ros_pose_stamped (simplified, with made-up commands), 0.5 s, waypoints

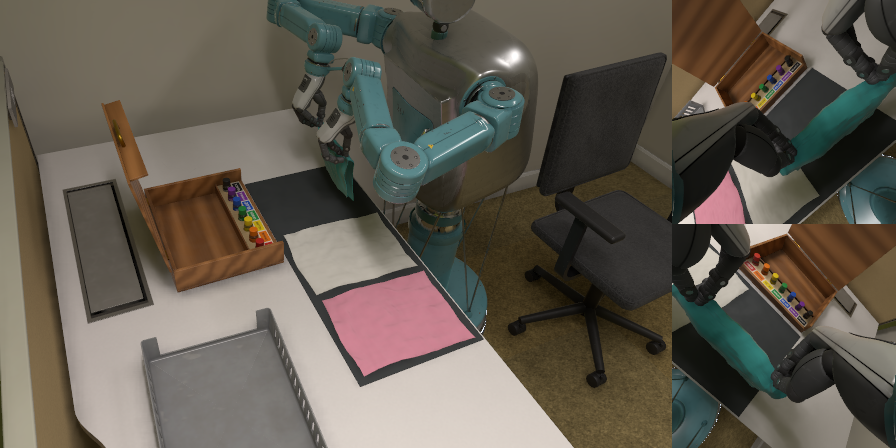R 363 -124 171, -37 1 -93, 92 8 -37, 0, tips 13 38 122, 20 42 123, 5 46 125. L 367 31 171, -37 -1 -93, -93 8 37, 0, tips 12 -39 122, 21 -43 123, 4 -53 123. Base. Camera 917 1073 955, -35 -67 -65, -90 42 5
right_pose: {position: {x: 0.3634, y: -0.1244, z: 0.1712}, orientation: {x: -0.668, y: -0.720, z: 0.125, w: 0.144}}
right_gripper: {position: 0.0000}
right_thumb: {thumb_x: 0.0127, thumb_y: 0.0381, thumb_z: 0.1216}
right_index: {index_x: 0.0203, index_y: 0.0425, index_z: 0.1227}
right_middle: {middle_x: 0.0054, middle_y: 0.0465, middle_z: 0.1251}
left_pose: {position: {x: 0.3670, y: 0.0313, z: 0.1715}, orientation: {x: 0.667, y: -0.721, z: -0.126, w: 0.141}}
left_gripper: {position: 0.0000}
left_thumb: {thumb_x: 0.0122, thumb_y: -0.0394, thumb_z: 0.1220}
left_index: {index_x: 0.0206, index_y: -0.0435, index_z: 0.1232}
left_middle: {middle_x: 0.0044, middle_y: -0.0525, middle_z: 0.1227}
base: {forward: 0.0000, left: 0.0000, turn_left: 0.000}

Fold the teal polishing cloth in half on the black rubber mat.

right_pose: {position: {x: 0.3825, y: -0.1259, z: 0.1302}, orientation: {x: -0.663, y: -0.716, z: 0.150, w: 0.161}}
right_thumb: {thumb_x: 0.0181, thumb_y: 0.0606, thumb_z: 0.1116}
right_index: {index_x: 0.0186, index_y: 0.0273, index_z: 0.1139}
right_middle: {middle_x: 0.0049, middle_y: 0.0364, middle_z: 0.1191}
left_pose: {position: {x: 0.3858, y: 0.0299, z: 0.1302}, orientation: {x: 0.663, y: -0.716, z: -0.149, w: 0.160}}
left_thumb: {thumb_x: 0.0183, thumb_y: -0.0626, thumb_z: 0.1109}
left_index: {index_x: 0.0182, index_y: -0.0266, index_z: 0.1141}
left_middle: {middle_x: 0.0047, middle_y: -0.0476, middle_z: 0.1204}
